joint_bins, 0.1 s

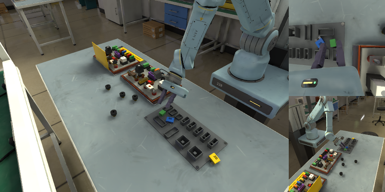R joints -1 39 -22 135 124 57 6, 538 -79 55, 72 14 -68, 18 -98 -1, 28. Torso joints 490. Base. Camera 871 320 533, -41 -64 -65, -81 58 -6

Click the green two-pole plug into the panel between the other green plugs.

128 128 128 128 128 128 128 99 128 128 128 128
